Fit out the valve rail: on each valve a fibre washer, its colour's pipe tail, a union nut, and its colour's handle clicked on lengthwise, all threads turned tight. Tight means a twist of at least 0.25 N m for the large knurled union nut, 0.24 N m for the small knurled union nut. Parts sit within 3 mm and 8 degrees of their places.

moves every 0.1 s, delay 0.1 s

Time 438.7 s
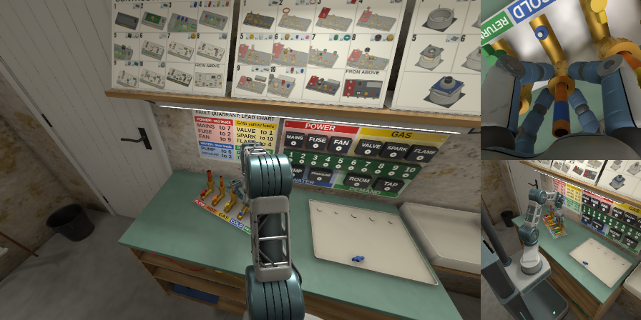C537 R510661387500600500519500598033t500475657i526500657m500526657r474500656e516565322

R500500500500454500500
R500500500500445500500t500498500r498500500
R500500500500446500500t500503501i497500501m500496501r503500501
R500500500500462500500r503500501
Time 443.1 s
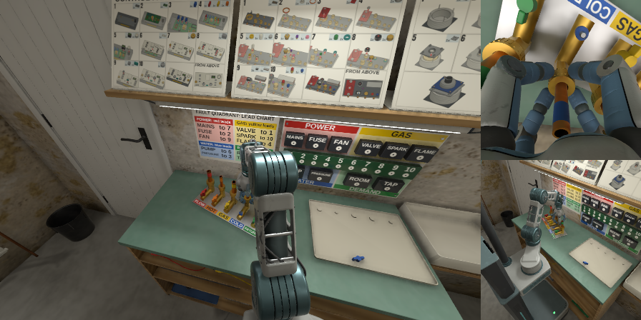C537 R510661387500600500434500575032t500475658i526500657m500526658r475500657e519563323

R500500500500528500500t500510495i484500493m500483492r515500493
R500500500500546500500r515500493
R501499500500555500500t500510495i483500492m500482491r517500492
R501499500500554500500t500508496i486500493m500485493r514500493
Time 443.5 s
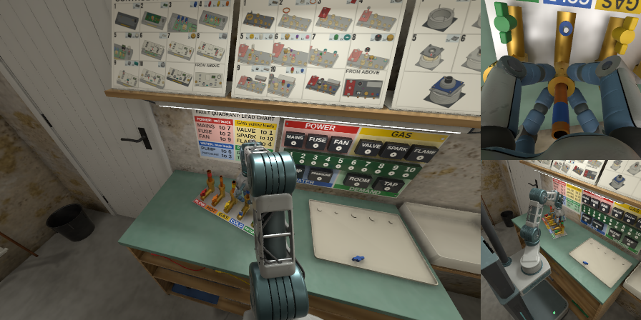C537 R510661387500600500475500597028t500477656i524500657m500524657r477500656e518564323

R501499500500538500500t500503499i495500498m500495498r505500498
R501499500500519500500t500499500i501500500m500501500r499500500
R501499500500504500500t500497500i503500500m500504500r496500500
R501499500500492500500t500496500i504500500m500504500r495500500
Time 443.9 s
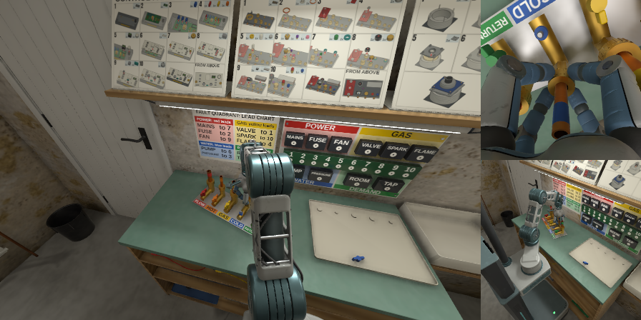C537 R510661387500600500521500598031t500476657i525500657m500525657r476500657e517564323

R500500500500471500500e499500499
R500500500500453500500m500502500r498500500
R499500499500445500500t500499500i501500500m500502500r499500500
R500500500500447500500t500503501i496500500m500496500r503500501
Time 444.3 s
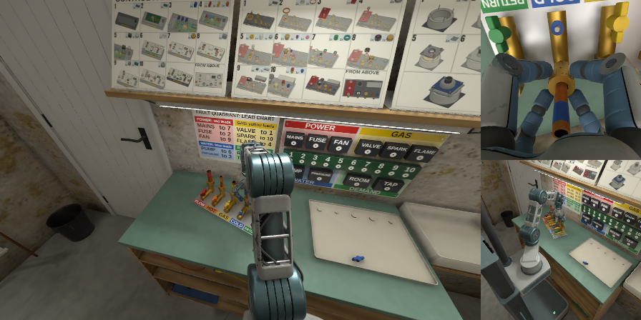C537 R510661388500600500474500597037t500472657i529500657m500529657r472500657e517564323

R500500500500462500500t500503501
R500500500500481500500t500503501r503500501
R500500500500497500500t500501500i499500500m500498500
R501500500500509500500t500507497i490500496m500490496r510500496
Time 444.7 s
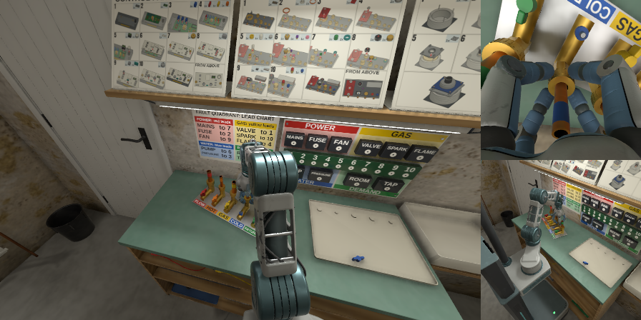C537 R510661387500600500434500575032t500475658i526500657m500526658r474500658e519563323

R500500500500528500500t500512494i482500491m500481491r518500491
R500500500500546500500t500513494i480500490m500479490r520500490
R500499500500555500500t500512494i480500490m500479489r519500490
R501499500500554500500t500510495i483500492m500483492r516500492
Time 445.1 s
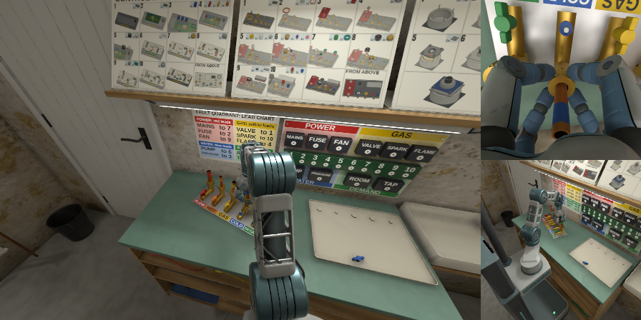C537 R510661387500600500475500597028t500477656i524500656m500524657r477500657e518564323

R501499500500538500500t500503499i494500498m500494498r506500498
R501499500500519500500t500499500i501500500m500502500r499500500
R501499500500504500500t500497500i503500500m500504500r497500500
R500499500500492500500t500496500i504500500m500504500r496500500
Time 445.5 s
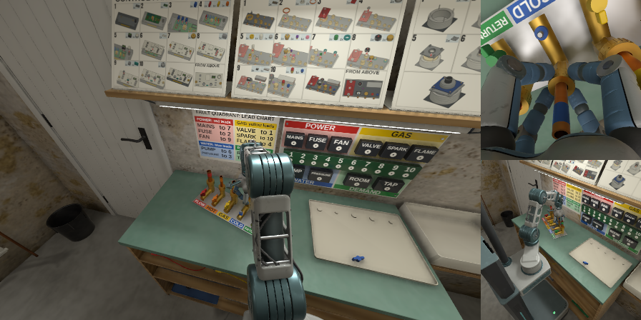C537 R510661387500600500521500598031t500476657i526500657m500526657r476500657e517564323

R500500500500472500500e499501499
R500500500500453500500r497500500
R500500499500444500500t500498500m500501500r497500500
R501500500500446500500t500503501i496500501m500496501r504500501
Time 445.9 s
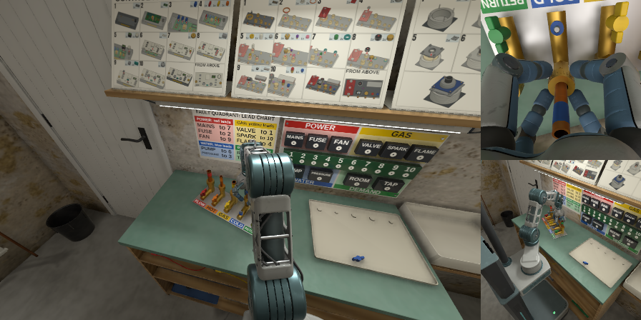C537 R510661387500600500474500596038t500472657i529500657m500529657r472500657e517564323

R500500500500463500500r504500501
R499500500500482500500m500495500
R500500500500497500500t500501500i497500499m500497499r503500499
R501500500500508500500t500506497i489500495m500489495r511500495
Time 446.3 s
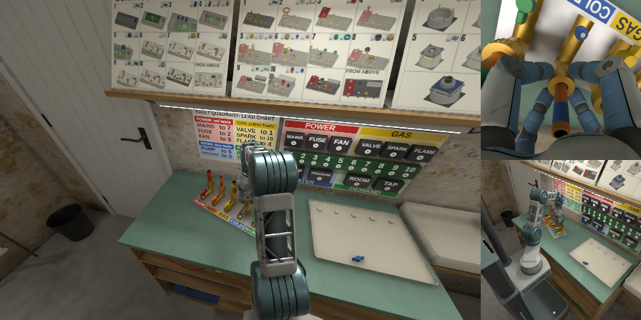C537 R510661387500600500434500575032t500475658i526500658m500526658r475500658e519563323

R500500500500528500500t500511494i482500491m500482491r518500491
R500500500500547500500t500509495i484500492m500484492r515500492
R501499500500555500500t500511495i481500490m500480490r519500490
R501499500500553500500t500514493i476500487m500476487r523500487
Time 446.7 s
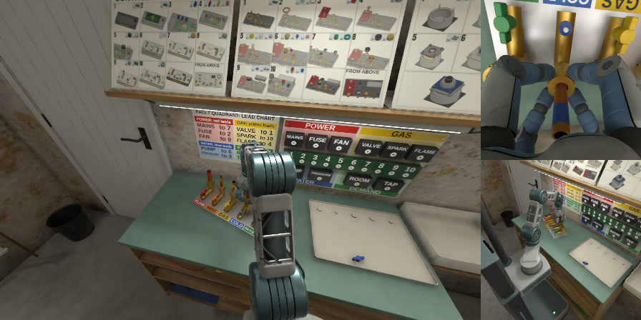C537 R510661387500600500466500594028t500477656i524500657m500524657r477500657e518564323

R501499500500534500500t500516492i473500485m500473485r526500485
R501499500500513500500t500517491i472500484m500472484r527500484
hold
hold
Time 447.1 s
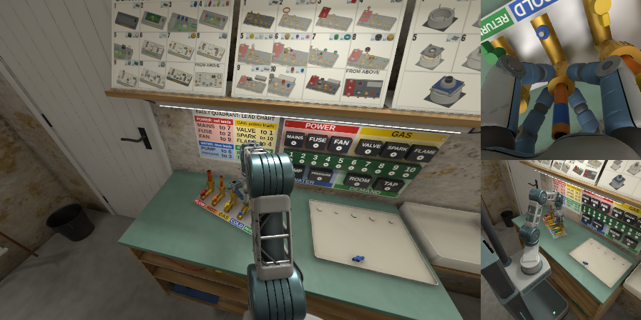C537 R510661387500600500516500599027t500477656i524500656m500523657r478500656e517564323

R501498500500504500500t500513494i478500489m500478489r521500489
R501498500500507500500t500504498i492500497m500492497r507500497
R501498500500502500500t500499500i501500500m500501500r499500500
R501499500500491500500t500497500i503500500m500503500r497500500
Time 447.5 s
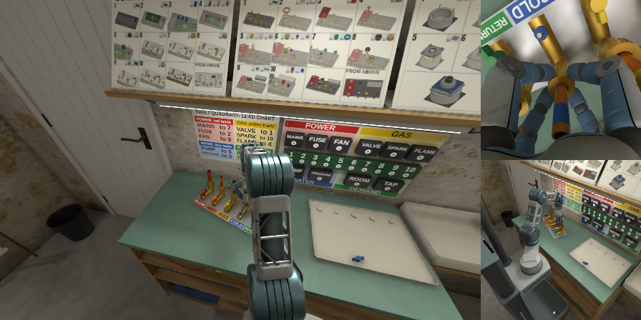C537 R510661387500600500522500598029t500476656i524500657m500524657r477500656e517564323

R500499500500472500500t500497500i503500500m500503500r497500500e499500500
R500499500500454500500
R500500499500445500500
R500501500500446500500t500502501i496500500m500496500r503500501
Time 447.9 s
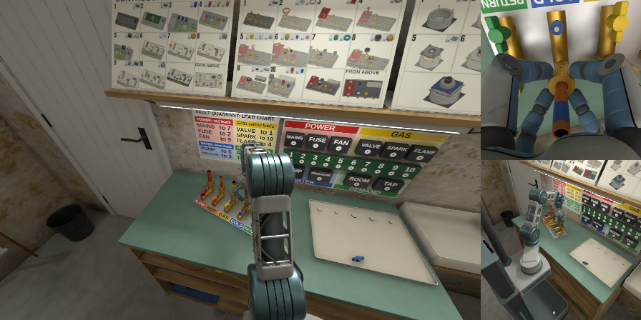C537 R510661388500600500474500597035t500473656i528500657m500527657r474500657e517564323

R500500500500462500500t500502501r503500501
R499499499500481500500t500502501
R500500499500497500500t500499501i499500500m500499500r501500500
R501500500499509500500t500506497i488500495m500488495r512500495
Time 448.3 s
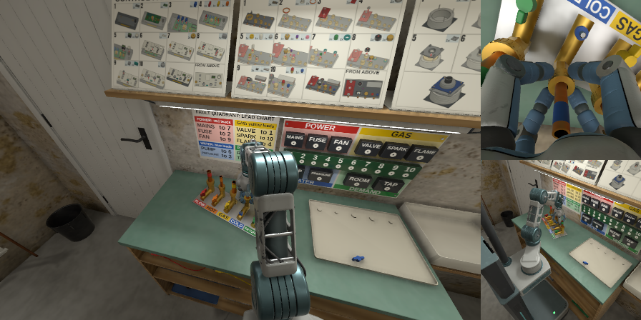C537 R510661387500600500434499575032t500475657i525500658m500525658r475500658e519563323

R500500500499528500500t500514493i477500488m500477488r523500488
R501500500500546500500t500518490i471500483m500470482r529500482
R501499499500555500500m500471483
R501499500500554500500t500512494i478500488m500478488r522500488
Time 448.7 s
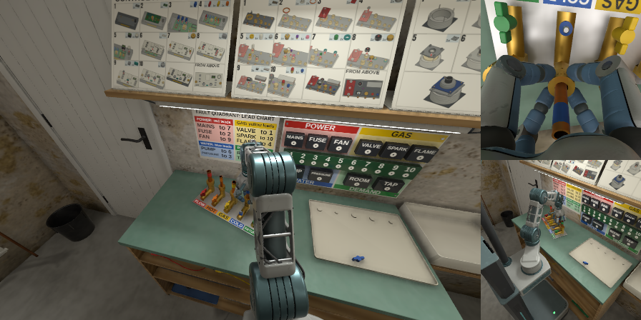C537 R510661387500600500475500597027t500478655i523500656m500523657r478500657e518564323

R500499500500538500500t500504499i492500497m500492497r507500497
R500499500500519500500t500499500i501500500m500501500r498500500
R501499500500504500500t500497500i504500500m500503500r497500500
R501499500500492500500t500496500i504500500m500504500r496500500
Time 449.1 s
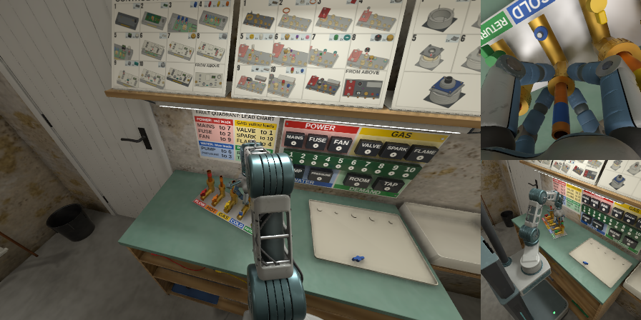C537 R510661387500600500521500598029t500476656i524500657m500524657r476500657e517564323

R500500500500471500500e499501499
R500500500500453500500m500503500r497500500
R500500499500445500500t500499501i502500500r497500500
R500500500500447500500t500501502i496500501m500496501r504500501
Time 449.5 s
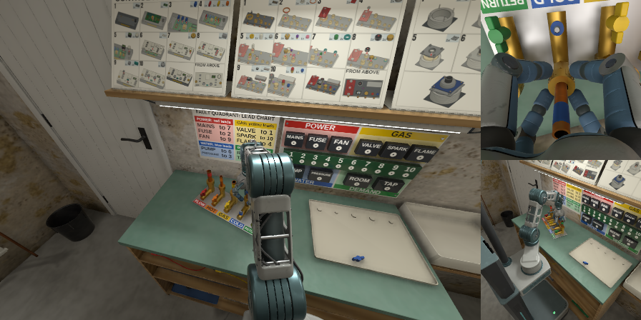C537 R510661387500600500474500597037t500473656i528500657m500528657r472500657e517564323

R500500500500462500500i496500501m500496501r503500501
R500500500500481500500t500504500m500496500r504500500
R500500500500497500500t500502499i497500499m500497499r502500499
R500500500500509500500t500507496i488500494m500488494r512500494
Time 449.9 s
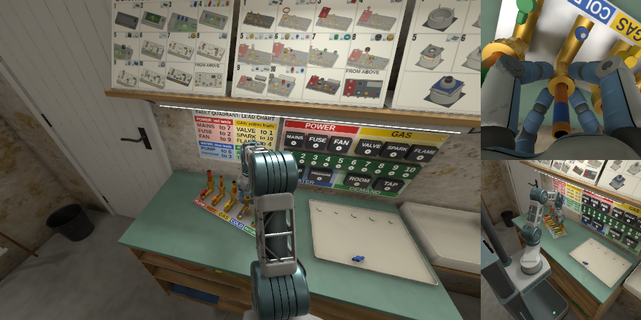C537 R510661387500600500434500575033t500475657i526500658m500526658r475500658e519564323

R500500500500528500500t500513494i479500489m500478489r521500490
R501499500500546500500
R501499500500555500500t500512494i479500489m500478489r521500489
R501499500500554500500t500509496i483500492m500482492r517500492
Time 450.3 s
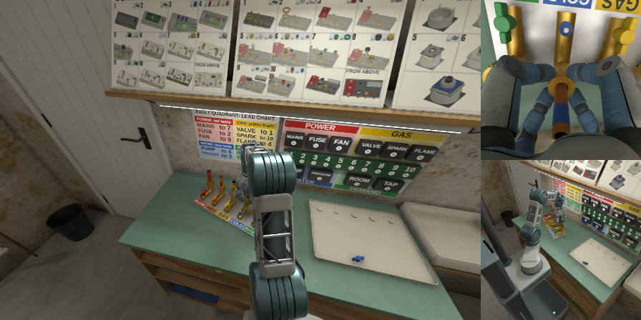C537 R510661387500600500475500597028t500477656i524500657m500524657r477500656e518564323

R501499500500538500500t500503499i494500498m500494498r506500498
R501499500500519500500t500499500i501500500m500501500r499500500
R501499500500504500500t500497500i503500500m500503500r497500500
R500499500500492500500t500497500i503500500m500504500r496500500
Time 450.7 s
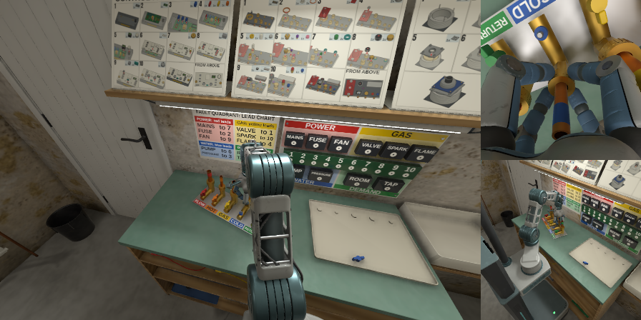C537 R510661387500600500521500598031t500476656i525500657m500525657r476500657e517564323

R500499500500472500500
R500500500500453500500i502500500e500500500
R500500500500444500500t500498500i502500500m500502500r498500500
R499500499500446500500t500502501i495500500m500496500r504500500
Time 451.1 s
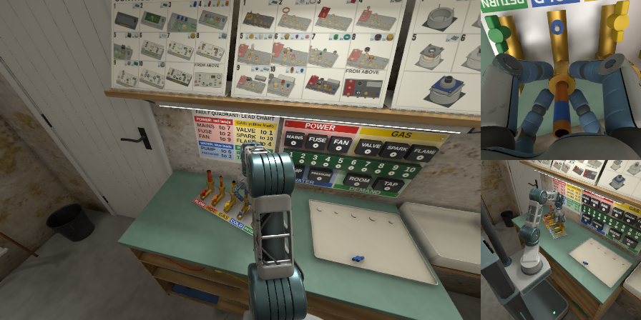C537 R510661387500600500474500597037t500473656i528500657m500529657r472500657e517564323

R500500500500463500500i495500500r504500500
R501500500500481500500
R500500500500496500500t500499500i499500499m500499499r499500500
R500500500500509500500t500506497i488500495m500489495r510500496
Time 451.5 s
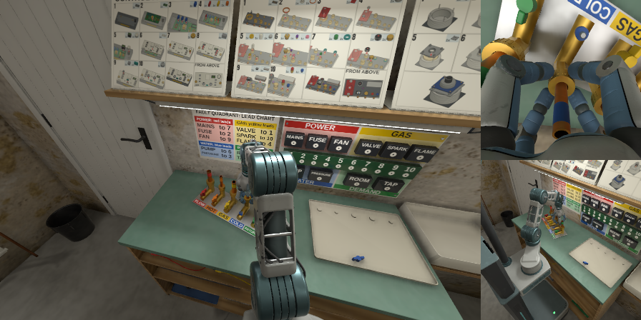C537 R510661387500600500433500575033t500475657i526500658m500526658r475500657e519564323

R500500500500529500500t500511494i480500490m500481490r518500491
R500500500500547500500t500508497i485500494m500486494r513500494
R501499500500555500500t500508497i483500492m500484493r515500493
R501499500500553500500t500507498i486500494m500487495r512500495
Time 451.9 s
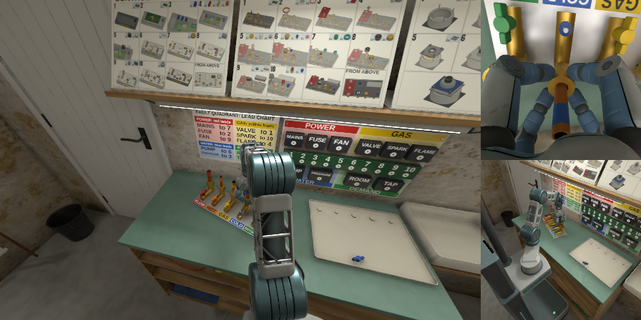C537 R510661387500600500466500594029t500477656i524500657m500524656r477500656e518564323

R501499500500538500500t500502499i495500498m500496498r504500498
R501499500500519500500t500499500i501500500m500501500r499500500
R501499500500504500500t500497500i503500500m500503500r497500500
R501499500500492500500r497500500
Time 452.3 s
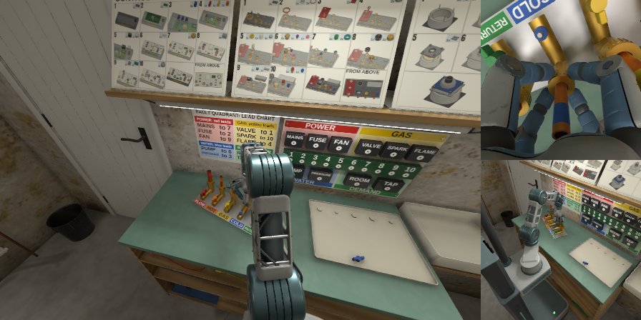C537 R510661387500600500521500598032t500475656i526500657m500526657r475500656e517565323

R500500500500471500500
R500500500500453500500
R500500500500445500500i502500500r498500500e501499500
R500500500500447500500t500502501i496500500m500497501r503500501
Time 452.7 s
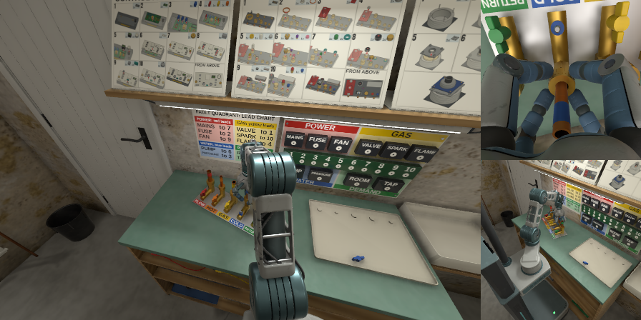C537 R510661387500600500474500597035t500474656i527500657m500527657r473500656e518564323

R499500499500462500500r503500501
R500500500500481500500t500503501m500497501
R500500500500497500500t500501500i498500499m500498499r501500499
R500500500500509500500t500506497i489500495m500489495r510500495
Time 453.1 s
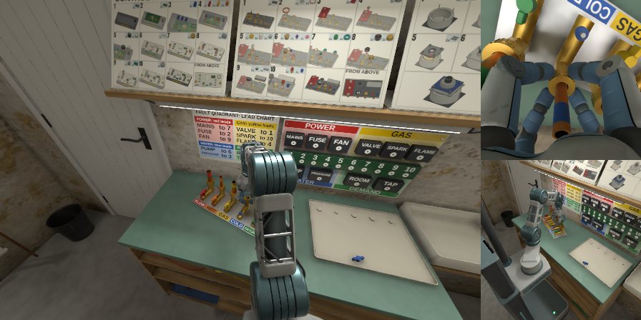C537 R510661387500600500434500575031t500476657i525500658m500526658r475500658e518564323

R501500500500528500500t500511494i482500491m500481490r518500491
R501500500500546500500i482500491m500481491
R500499500500555500500t500512494i479500489m500479489r520500490
R501499500500553500500t500514493i476500487m500476487r522500488
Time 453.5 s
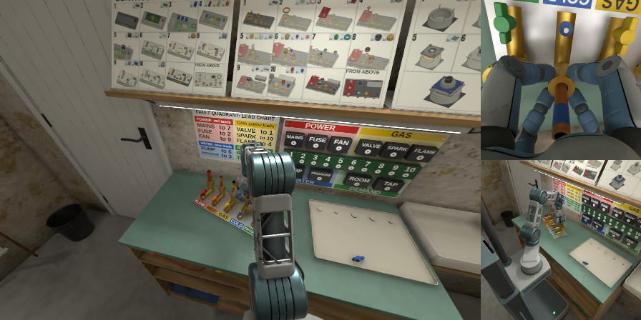C537 R510661387500600500476500597028t500477656i524500656m500524657r477500656e518564323

R501499500500534500500t500516492i473500485m500473485r525500486
R501499500500513500500t500516491i472500484m500472484r527500485
Rr526500485
hold
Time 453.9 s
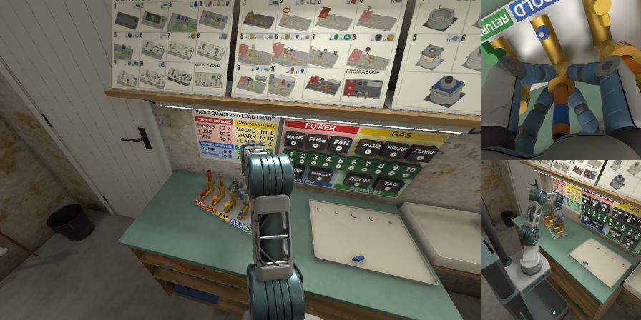C537 R510662387500600500516500599027t500478655i523500656m500523656r478500656e517565323

R501498500500500500500t500512494i479500489m500479489r520500489
R501498500500504500500t500504498i492500497m500493497r507500497
R501498500500506500500t500499500i501500500m500501500r499500500
R501499500500501500500t500497500i503500500m500503500r497500500
R501499500500492500500t500497500i503500500m500503500r497500500
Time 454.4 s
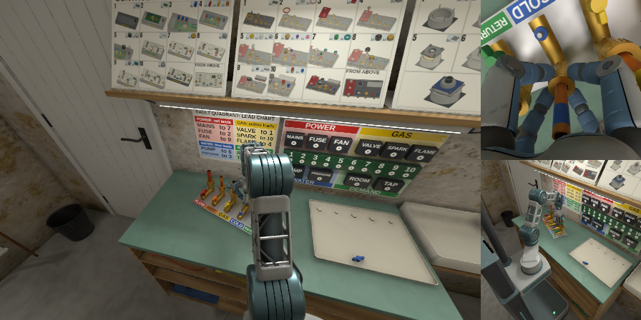C537 R510661387500600500521500598030t500476656i525500657m500525657r476500656e517565323

R500499500500472500500
R500500500500454500500
R500501500500445500500e501499501
R500500500500446500500t500501502i497500501m500497501r502500502
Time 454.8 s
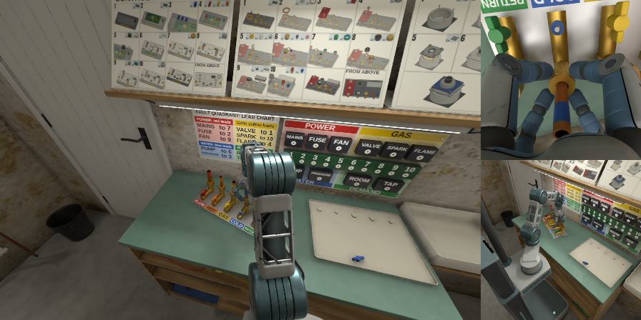C537 R510661387500600500474500597035t500474656i527500657m500527657r474500656e518564323

R499499499500462499500
R500500500500481499500t500502502i496500501m500496501r503500501
R500500500500497500500t500501500i497500499m500497499r502500499
R500500500500509500500t500506496i488500494m500488494r511500494
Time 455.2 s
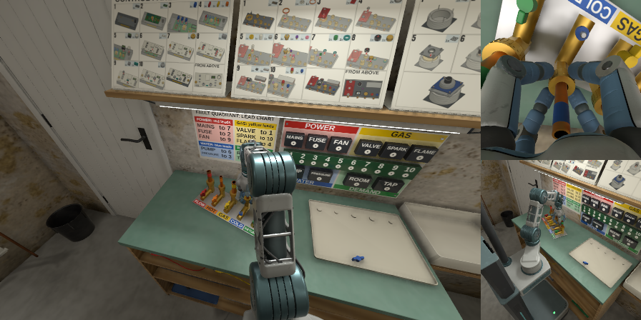C537 R510661387500600500434500575032t500475658i526500658m500526658r475500658e518564323

R501500500500528500500t500507496i487500494m500487494r513500494
R501500500500546500500t500507496i486500493m500486493r514500493
R501499500500556500500t500512494i479500489m500479489r521500489
R501499500500554500500t500511495i480500490m500480490r519500490
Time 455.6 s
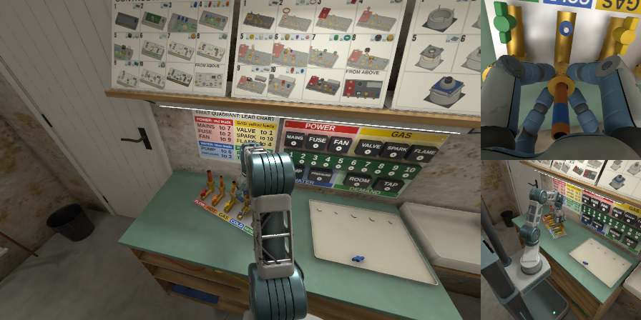C537 R510662387500600500475500597029t500477656i524500657m500524657r477500657e517564323

R501499500500538500500t500503499i493500498m500494498r506500498
R501499500500519500500t500498500i502500500m500502500r498500500
R501499500500503500500t500496500i504500500m500504500r496500500
R500499500500491500500t500496500i504500500m500504500r496500500
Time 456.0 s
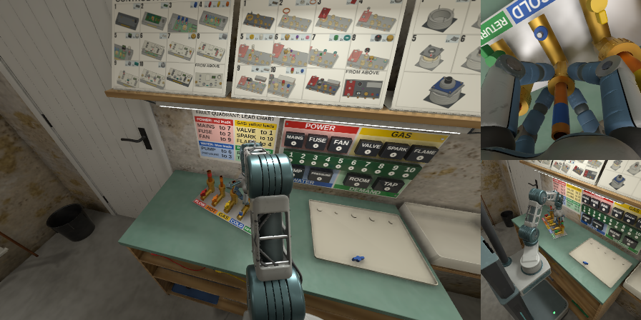C537 R510662387500600500521500598031t500475656i526500657m500525657r476500657e517565323

R500499500500472500500
R500500499500454500500i502500500m500502500r497500500
R500501499500445500500t500499501i502500500m500502500r497500500e502499500
R500500500500446500500t500502501i495500500m500496500r503500500
